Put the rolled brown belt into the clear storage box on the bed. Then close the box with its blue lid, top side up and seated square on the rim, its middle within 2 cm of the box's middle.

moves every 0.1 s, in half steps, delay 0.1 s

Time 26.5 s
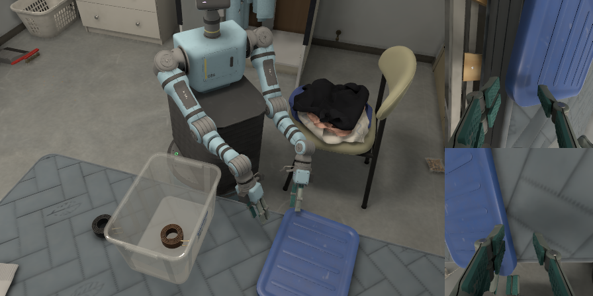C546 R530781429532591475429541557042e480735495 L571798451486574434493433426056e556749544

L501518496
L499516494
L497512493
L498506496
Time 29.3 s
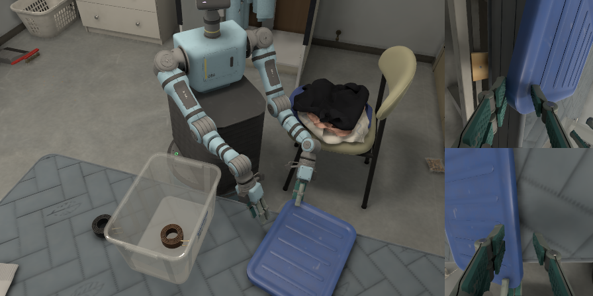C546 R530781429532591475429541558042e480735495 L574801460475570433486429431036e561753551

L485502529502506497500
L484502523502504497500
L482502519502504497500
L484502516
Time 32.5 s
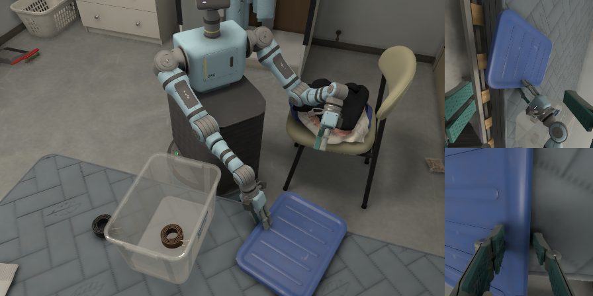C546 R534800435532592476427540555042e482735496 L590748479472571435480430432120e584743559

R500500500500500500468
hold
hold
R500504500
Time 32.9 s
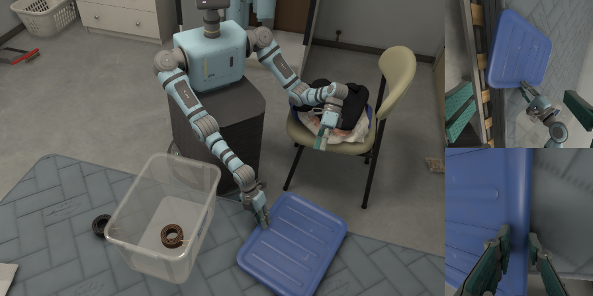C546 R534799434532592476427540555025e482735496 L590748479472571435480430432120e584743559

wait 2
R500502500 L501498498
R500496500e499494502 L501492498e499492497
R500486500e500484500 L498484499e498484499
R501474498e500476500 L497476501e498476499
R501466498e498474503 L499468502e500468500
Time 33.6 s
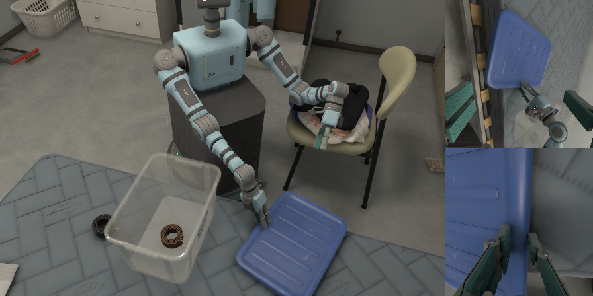C546 R534798435531592477426539555025e482733496 L590746478472571435480430432120e584742558

R500458500e496474507 L500460500e501462498
R500450500498500496500e497472508 L500452500e502456497
R501448498e497466505 L499452502e501456498
R501452498e499460502 L499454502e500456500
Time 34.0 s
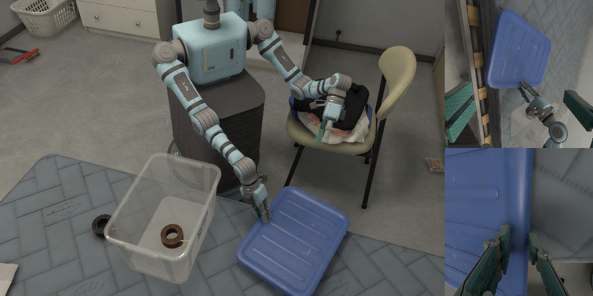C546 R534788435532592476427540555025e482726497 L590736478472571435480430432120e584734558

R500456500e499462502 L500456500e500458500
R501454498497500498500e499462502 L500456500e500456500
R500452500e499460502 L499454502e501454498
R500452500e499458502 L499454502e500454500
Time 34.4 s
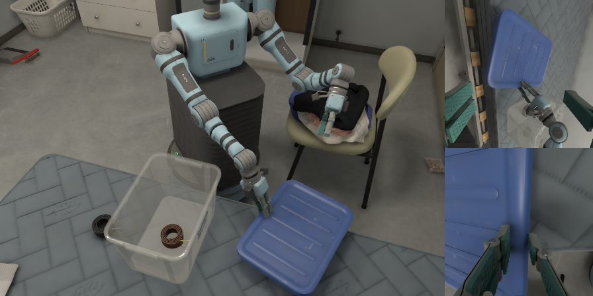C546 R534778434532592476427540555025e482716497 L590726478472571435480430432120e584724558

R500454500e499458502 L500454500e500456500
R500454500e499458502 L500454500e500456500
R500454500e499458502 L499456502e500456500
R500454500e500458500 L499454502e500456500
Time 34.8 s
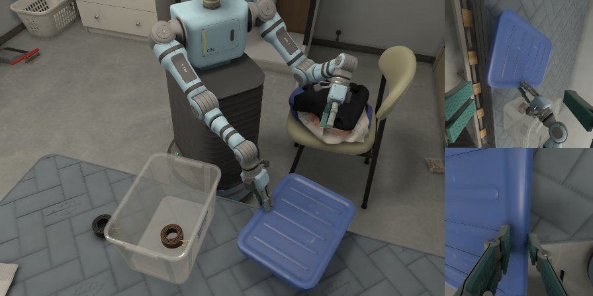C546 R534768434532592476427540555025e482706497 L590716478472571435480430432120e584713558

R500454500e500458500 L500454500e501454498
R500454500e500458500 L500454500e500454500
R500450500e499458502 L499452502e501454498
R500452500e499458502 L499454502e500456500
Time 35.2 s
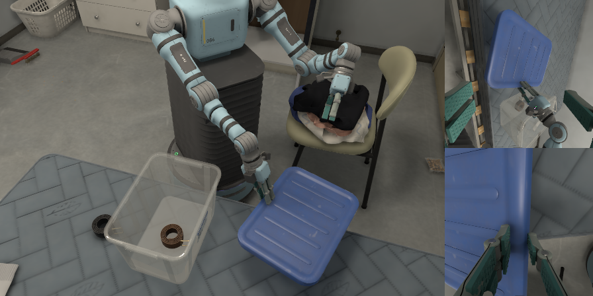C546 R534758434532592476427540555025e482696497 L590706478472571435480430432120e584703558

R502456501e500458500 L500456500e500456500
R502456501e500458500 L500456500e500458500
R500452500e499458502 L499454502e500456500
R500452500e499460502 L499454502e500456500
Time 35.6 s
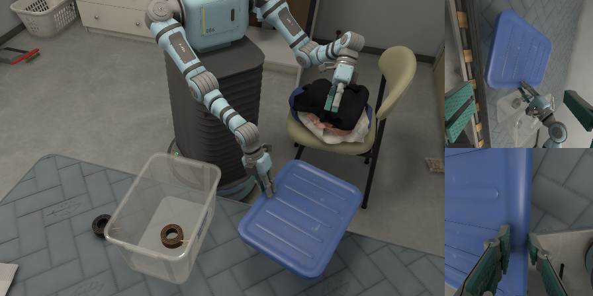C546 R534748435532592476427540555025e482686497 L590696478472571435480430432120e584693558

R500454500e499460502 L499456502e500456500
R500454500e500458500 L500456500e500456500
R500454500e498458499 L500456500e500456500
R500460500e498456499 L499460502e499460502
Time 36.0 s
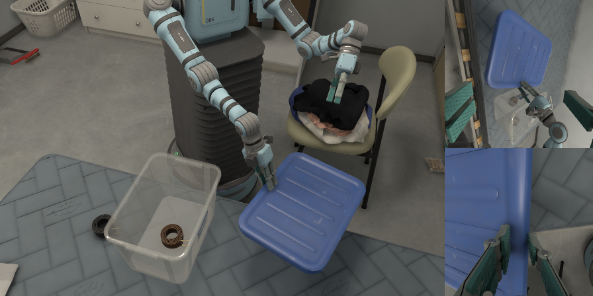C546 R534738435532592476427540555025e482676497 L590686478472571435480430432120e584683558

R500468500e499456497 L499468502e498464503
R500476500e499470497 L500478500e500476500
R501484498e498486499 L500486500e501488498
R501492498
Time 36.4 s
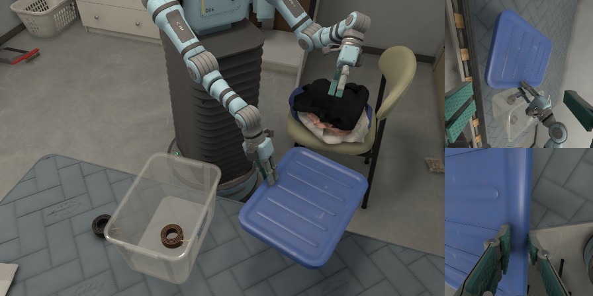C546 R534732435532592476427540555025e482666496 L590680478472571435480430432120e584675559

hold
hold
hold
R480496494498496496500
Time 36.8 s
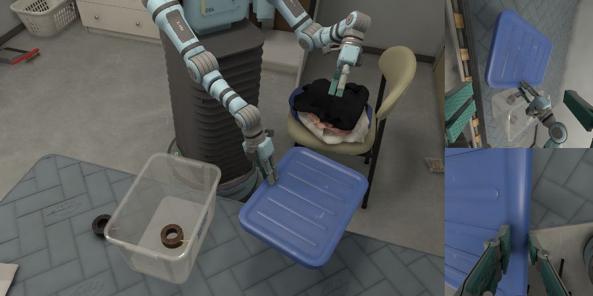C546 R534731435532592476427540555025e482666497 L590680478472571435480430432120e584675559

R456498490498494496500
R441500487498494499500
R435500485497494501500
R427500483498494499500 L499498502
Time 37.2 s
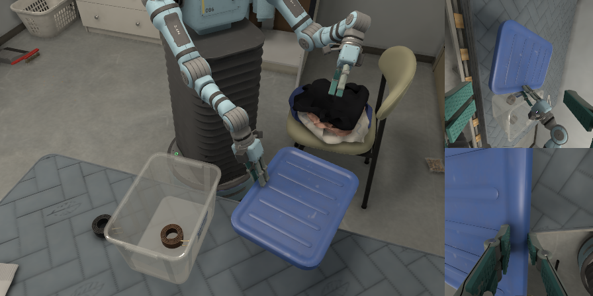C546 R527731433534591477425541551025e476672497 L590680478472571435480430432120e584675559

R420502480498494499500
R412502477498492499500
R403502476498492499500
R396500476497492498500
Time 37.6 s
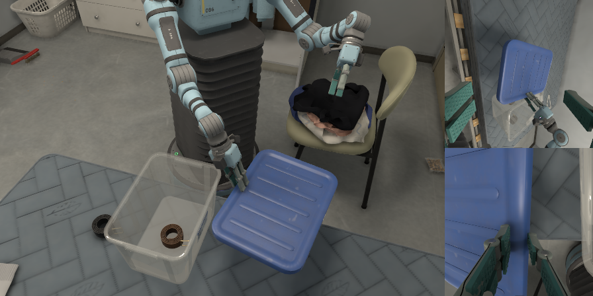C546 R509732428536591479422542546025e464677496 L590680478472571435480430432120e584675559

R395500477497492498500
R394502482497492498500
R396500486497492498500
R394498493495494497500
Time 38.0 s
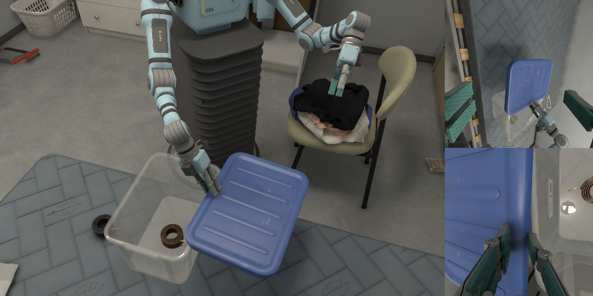C546 R484732423540590481419544538025e447678493 L590680478472571435480430432120e584675559

R392498502496496495500
R394498511498494496500
R396498515498494499500
R396498519498496499500
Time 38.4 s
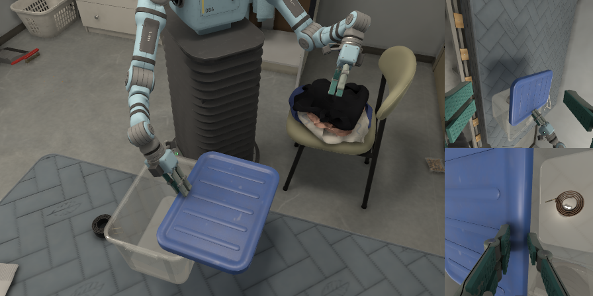C546 R460732424544588481418548532025e429678494 L590680478472571435480430432120e584675559

R398498523498496499500
R397500525499496502500
R398502526499496502500
R399506528
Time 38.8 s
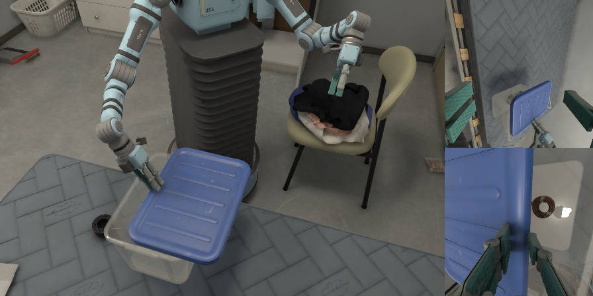C546 R437732429545587482417548528025e413675499 L590680478472571435480430432120e584675559

R408508530
R422510530
R441510528501502503500
R467506517
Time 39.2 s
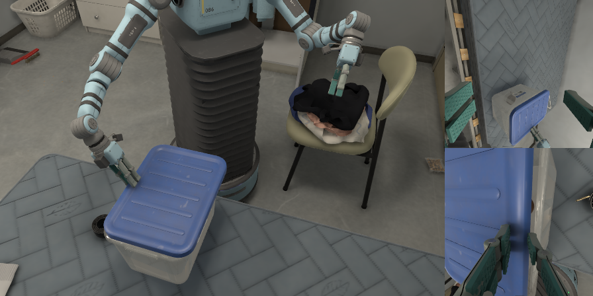C546 R418734436545587482417548527025e401670504 L590680478472571435480430432120e584675559

hold
hold
hold
hold
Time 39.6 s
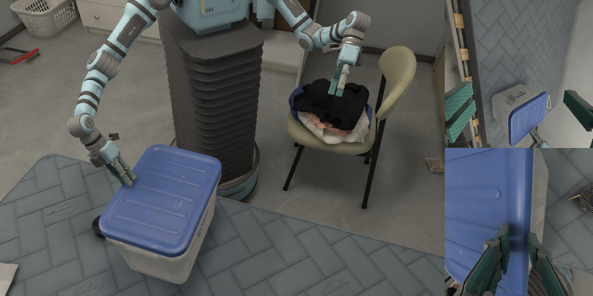C546 R416735437543588482416547528025e399669505 L590680478472571435480430432120e584675559

hold
R501498503
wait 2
R502496501
hold
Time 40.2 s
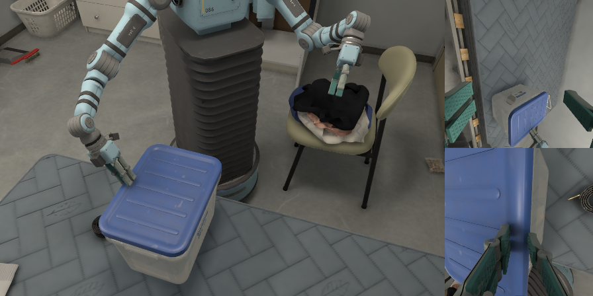C546 R416735437543588482416547528025e399669505 L590680478472571435480430432120e584675559

hold
R500504500499500494500
R499510502497500493500
R499512502496500492500
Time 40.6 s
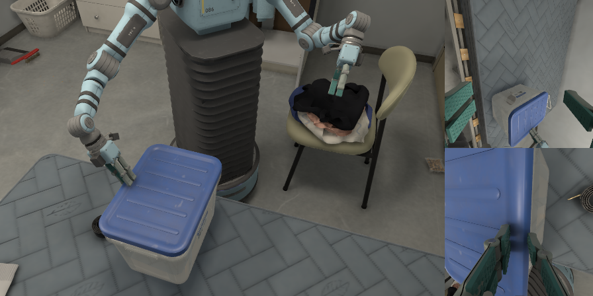C546 R416735437544588482417548527025e399669505 L590680478472571435480430432120e584675559

R499512502496500492500
R499512502497500493500
R500512500497500493500
R504506493
